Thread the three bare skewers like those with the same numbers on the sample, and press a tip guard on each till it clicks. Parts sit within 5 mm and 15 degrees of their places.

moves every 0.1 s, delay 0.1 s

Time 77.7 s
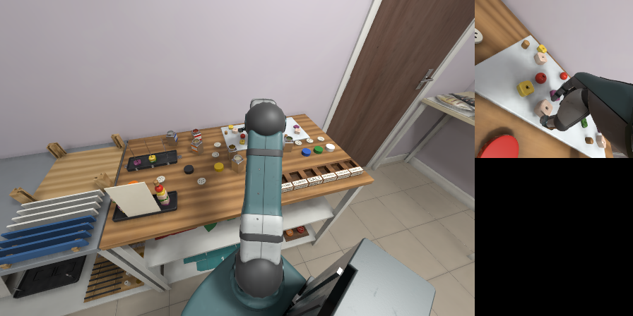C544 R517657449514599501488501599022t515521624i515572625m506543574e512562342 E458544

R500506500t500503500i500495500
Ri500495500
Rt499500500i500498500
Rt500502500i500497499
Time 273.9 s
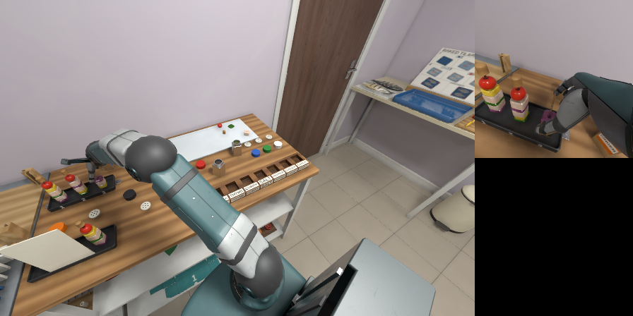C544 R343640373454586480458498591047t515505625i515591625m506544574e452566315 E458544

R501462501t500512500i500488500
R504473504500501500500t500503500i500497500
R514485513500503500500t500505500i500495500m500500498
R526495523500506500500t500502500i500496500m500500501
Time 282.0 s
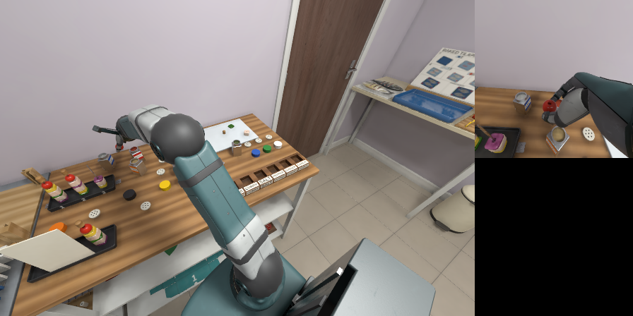C544 R367626394444582489481500598013t516528624i515567625m507545563e468555317 E458544

R461490464500492501500
R465492468500493500500
R470495473500494500500
R476499478500495500500
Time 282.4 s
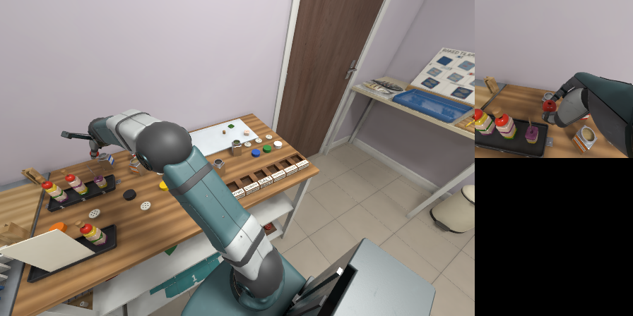C544 R351622380446582483469500595013t516528624i515567625m507545563e462557314 E458544

R483503483
R489505489499498501500
R494504495
R498502498
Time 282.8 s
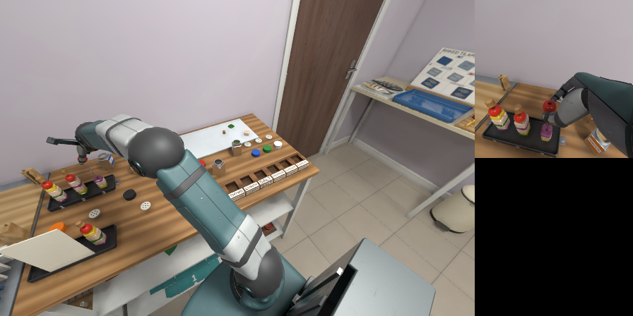C544 R345623373446582480466500594013t516528624i515567625m507545563e458559312 E458544

hold
hold
hold
R501505500
R502509499
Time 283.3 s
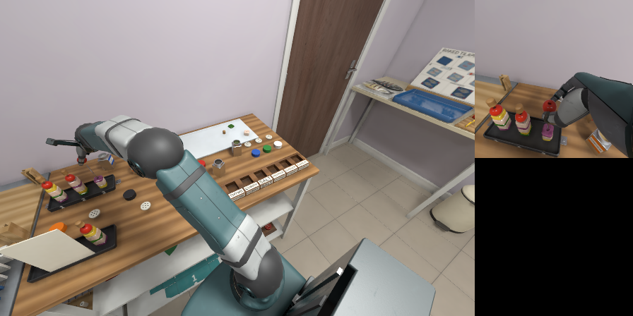C544 R344624373446582480466500594013t516528624i515567625m507545563e458559312 E458544

R502510500
R501510500
R501516500
R500523500
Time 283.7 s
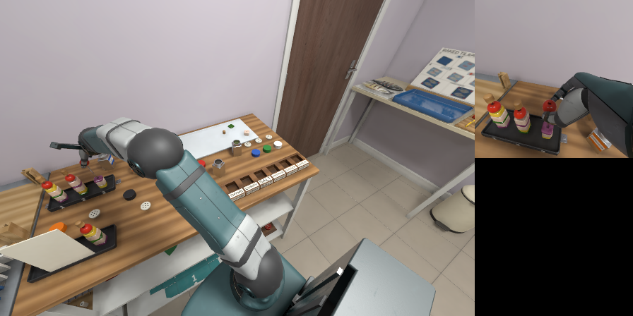C544 R345628373446582480466500594013t516528624i515567625m507545563e457560312 E458544

R500531500
R500536500500500500500
R500534500
R500526500t501507499i501494499
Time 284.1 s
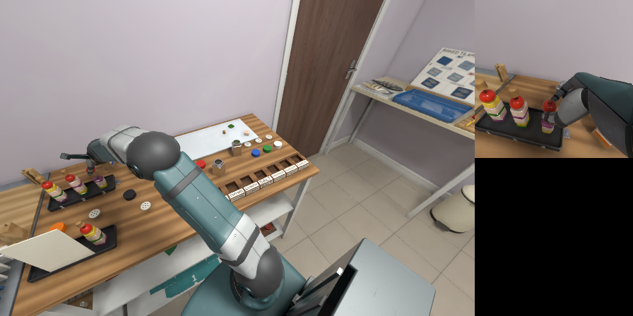C544 R345640373446582480466500594013t516528624i515567625m507545563e454564314 E458544

R501514500t500502500i500498500
R501506500t500499500i500501500
Rt500497500i500503500
Rt500495500i500505500
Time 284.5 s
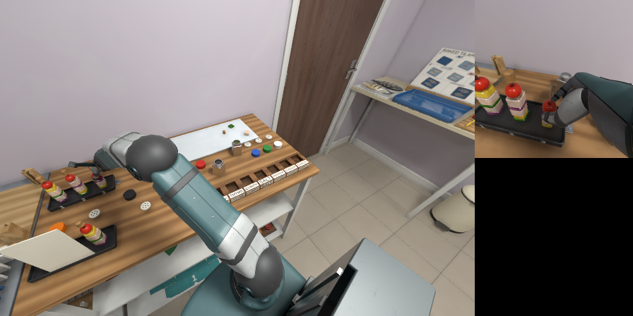C544 R345647373446582480466500594014t515527625i515568626m507545563e452566315 E458544

Rt500492500i500506500m500499505
Rt500494500i500504500m500498507
Rm500498508
Rt500499500m500500505
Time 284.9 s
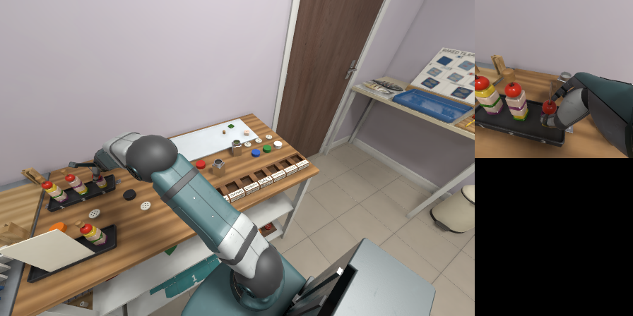C544 R345648373446582480466500594023t515520625i515574625m507543567e452566315 E458544

Rt500496501i500505501
Rt500486501i500516501m500501502
Rt500476500i500525500m500500502
Rt500474498i500525497
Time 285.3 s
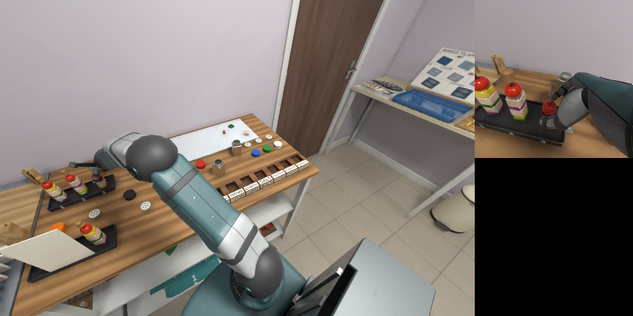C544 R345648373446582480466500594032t515515625i515581627m507543572e452566315 E458544

Rt500481497
Rm500500501
hold
hold
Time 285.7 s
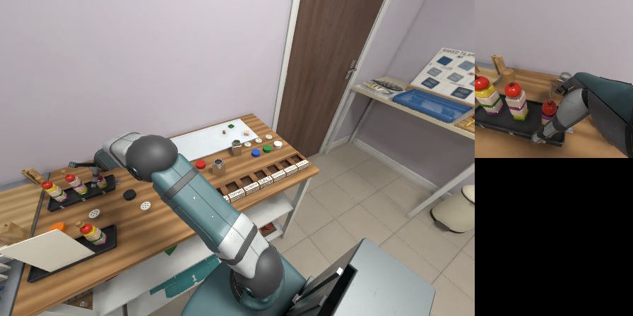C544 R345648373446582480466500594069t515489623i515602625m507543574e452566315 E458544

hold
hold
R500492501t500512502i500493501
R500483501t500516500i500488500
R500470500t500516497i500490500
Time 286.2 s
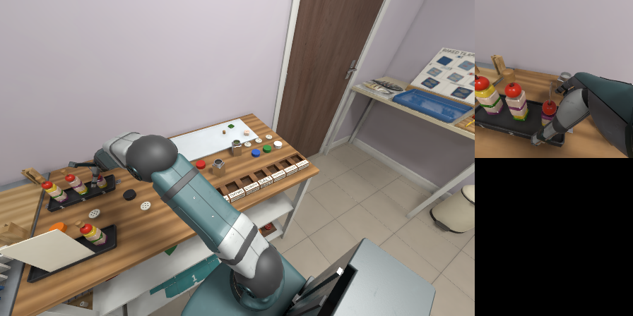C544 R345647373446582480466500594066t515490623i515600625m507543574e453566315 E458544

R500462500t500512492i500495498
R501465501t501513484i500493488
R505474503i501489482
R515485512500502500500t500504492i501491484
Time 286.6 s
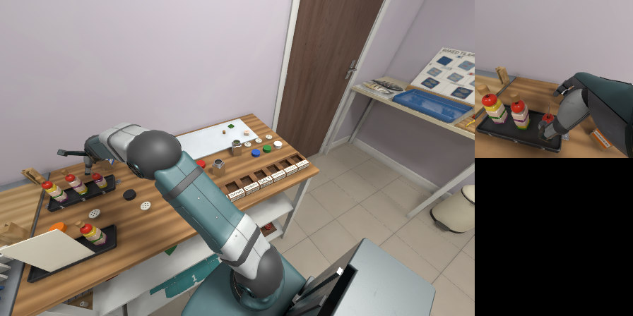C544 R345633373446582480466500594039t516511616i515587624m507543574e456561313 E458544

R526492521500505500500t499501496i500498492
R536500530500507500500t499501499i499501501
R540505533500507499500t500505498i500498501m500500498
R542509534500507499500t500500499i500499499m499500500
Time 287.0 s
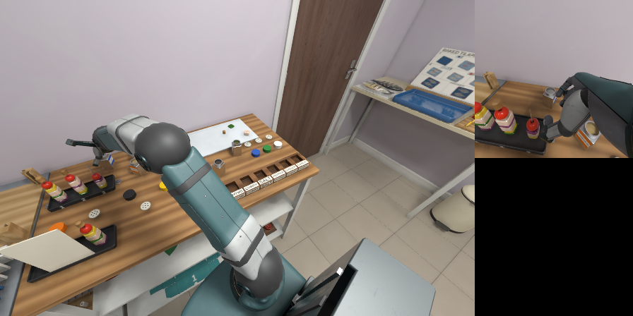C544 R355629381445582484472500596030t516516607i516579609m507543574e462557314 E458544

R543509535501508499500t500499500
R544509535501508499500m500500501
R543508535500508499500
R543509535500509499500
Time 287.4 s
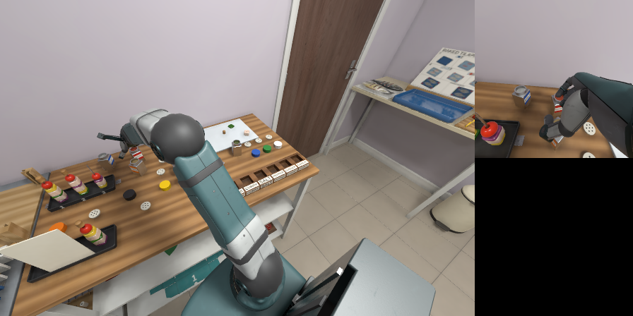C544 R375633398444583491484500599029t516516607i516578608m506543574e470555319 E458544

R543509536500509500500
R544509536501509499500
R544509536501508499500
R544509536500509499500
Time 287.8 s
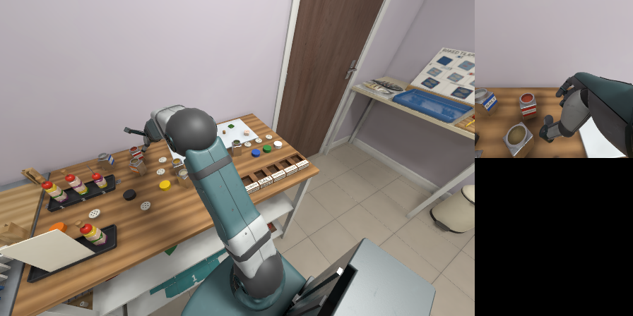C544 R390636411444583498496500600030t516516607i516578608m506543574e474555322 E458544

R543509535500509499500
R543508535500508499500
R544508535501508499500
R544509535501509500500
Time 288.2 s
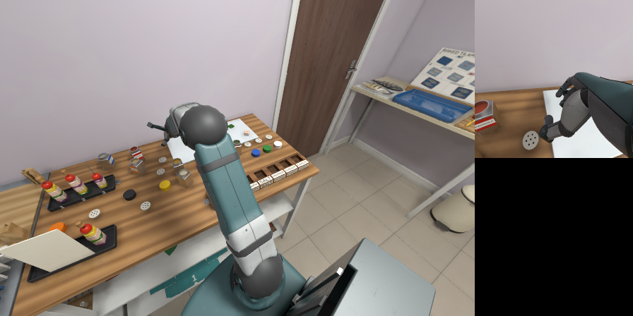C544 R408640426445583505508500600030t516516607i516578608m506543574e479556328 E458544

R544509535500509500500
R544508535500508499500
R544508536500508499500
R544509535500508499500
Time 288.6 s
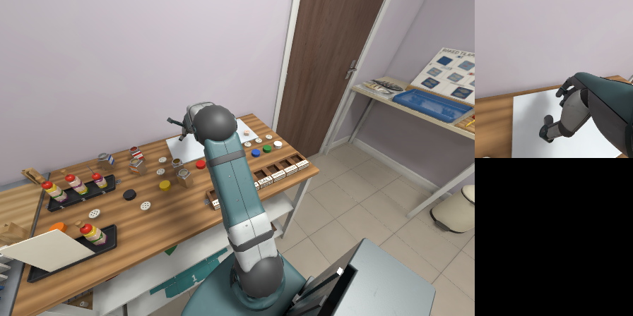C544 R426644441446584512520499598030t516516607i516578608m506543574e483560335 E458544

R544509535501508499500
R544508535501507499500
R544509535500507499500
R544509535500508500500
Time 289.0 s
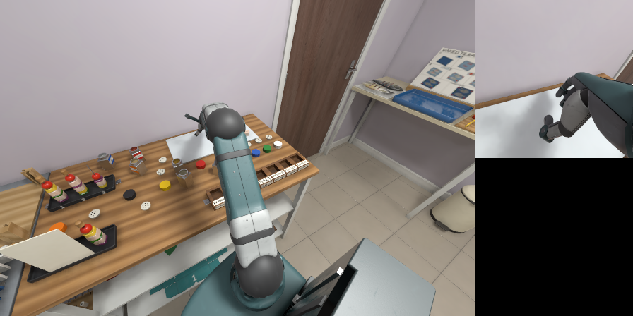C544 R444647456449584518531499595030t516516607i516578608m506543574e488566343 E458544

R544508535501507500500
R544508534501507499500
R543509534500507499500
R542509533500506500500
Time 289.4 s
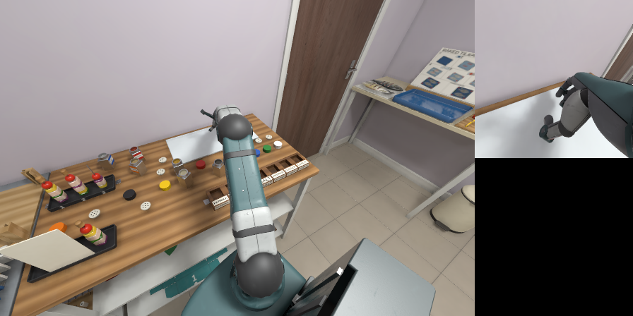C544 R462651471452585523540499591030t516516607i516578608m506543574e494576351 E458544

R540508531501506500500
R532505525501504500500
R523504518500503499500
R514502510
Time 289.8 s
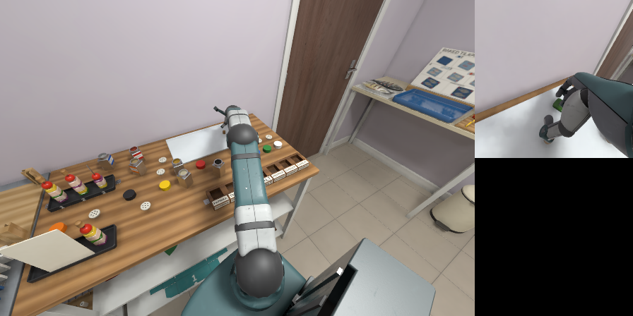C544 R478654484454585526548499588030t516516607i516578608m506543574e500588359 E458544

R507501504501501500500
hold
hold
hold
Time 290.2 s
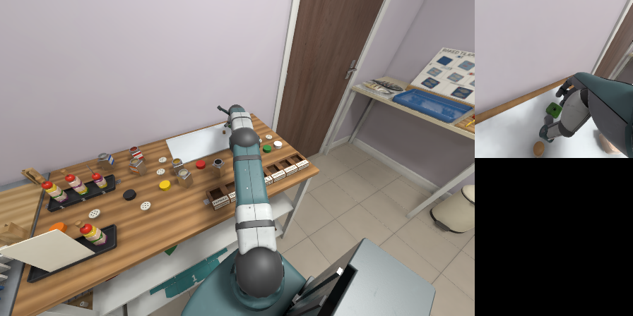C544 R481655487455585528549498587030t516516607i516578608m506543574e501592360 E458544

R502504503
R503510505
R505517508500501500500
R507521510
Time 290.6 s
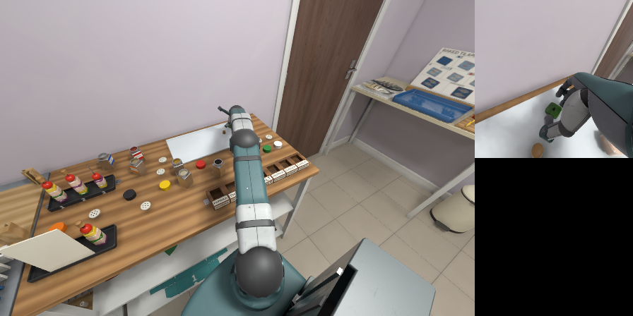C544 R482657488455585528549498587030t516516607i516578608m506543574e501595361 E458544

R505520507500501500500
R502517503t501504500i501495500
R500509501t501505500
R500505500i501495500
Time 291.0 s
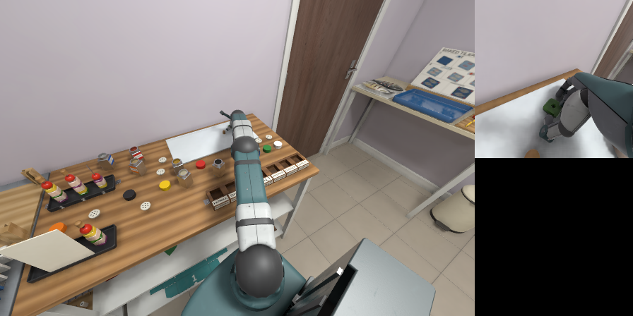C544 R484665491455585528550498586029t516516607i516577608m506543574e502604364 E458544

Rt500504500i501495500
Ri500495500
R501503501t499503500i500495500
Ri500495500
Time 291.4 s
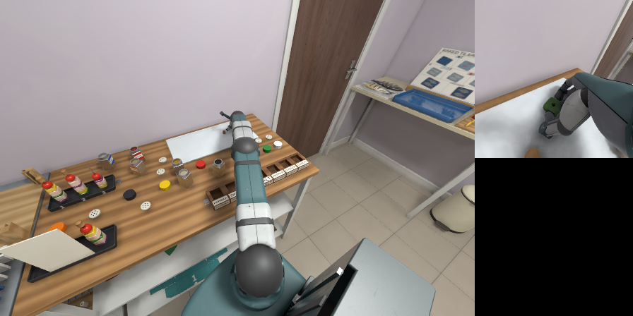C544 R484665491455585528551498586020t518521606i517569608m506543574e502605364 E458544

R501503500t498498500i500499500
Rt498501500i500498499m500500499
Rt498503499i501497498m500500497
Rt498504499
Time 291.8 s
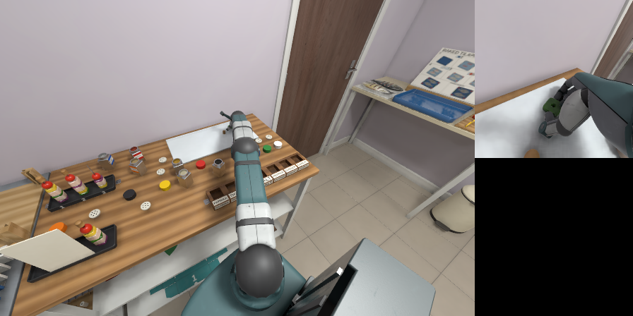C544 R484665491455585528551498586020t518520606i517568608m506543574e502605364 E458544

R501502500t499505499i501495499m500500497
R501495500i501494499m500500497
R499487499t499504499m500500497
R491477493500499500500t499503499m500500497
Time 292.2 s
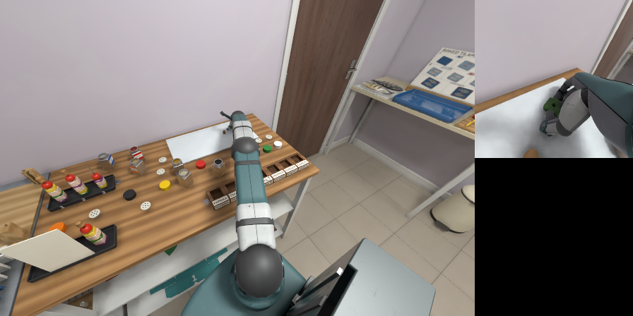C544 R484664491455585528551498586017t518523606i518567608m506543570e502603363 E458544

R480471485500497500500t499501499i500496498m500500497
R470473476500496500500t500500499
R464479470500495500500m500501499
R459484467499494500500
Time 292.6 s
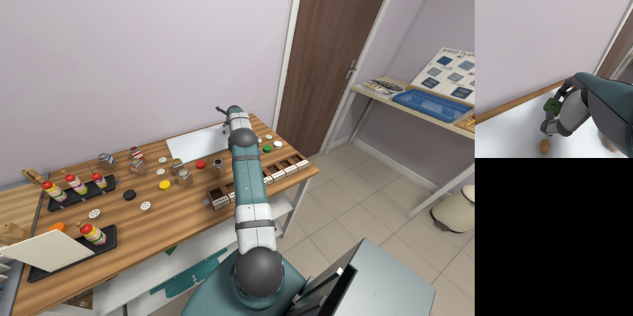C544 R477655485454585527548498588017t517523606i517567608m506543567e499590359 E458544

R458488466499493500500
R457490466500493500500
R457491466500493500500t500502500
R457491466499492500500t500501500
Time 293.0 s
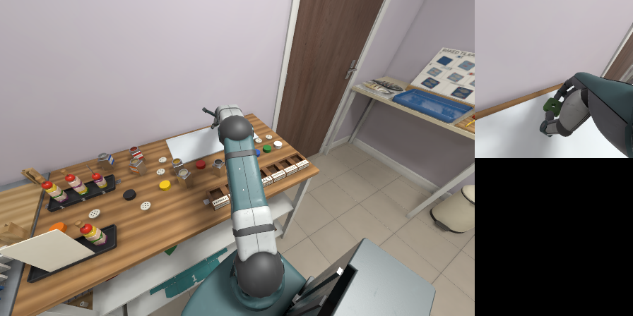C544 R460649471452585522539498592018t518523606i517567608m506544566e494575351 E458544

R456492466499492500500t500502499
R456492466500492500500t500501499m500500501
R456492465500492500500
R457491465499492500500
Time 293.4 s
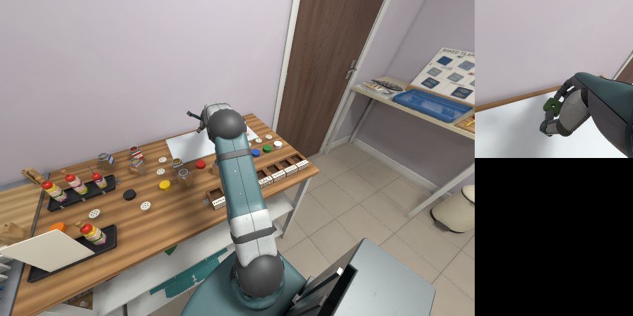C544 R440645454449585516527498596018t518523607i517567608m506544567e487564341 E458544

R457491466499492500500
R456491466500492500500
R456492465500491500500
R456491465499491500500
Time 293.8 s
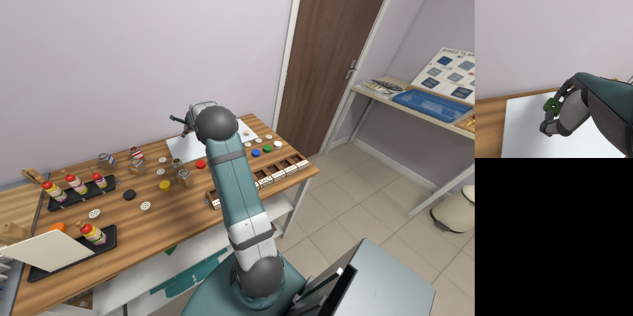C544 R422641439448585510515498599018t518523607i517567608m506544567e482559333 E458544

R456491465499492500500
R456492465500492500500i500497499
R456492465500491500500
R456491465500491500500
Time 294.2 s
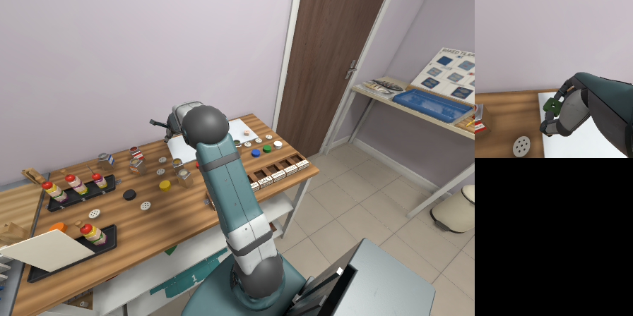C544 R406638426447585504504498600018t518523607i517567608m506544567e478557328 E458544

R457491466500491500500
R457491465500491500500
R456491465500491500500
R456491465500492501500
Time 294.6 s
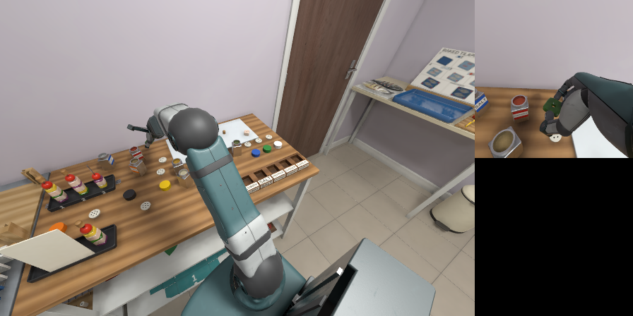C544 R389635411448585497491498600018t518523607i517567608m506544567e473555323 E458544

R457492465500492501500t500502499
R457492465500491500500i500496499m500500499
R457492465500491500500t500503499
R457491465500492500500i501495498m500500497
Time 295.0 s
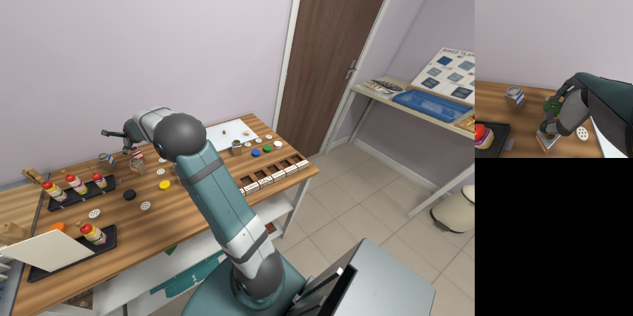C544 R371631397448585490478498598017t518523607i517567608m506544567e467556318 E458544

R458492466499492500500t500503499i501494498
R462493469500493500500m500500497
R466495472500494500500m500501498
R471497476500495501500t500503498
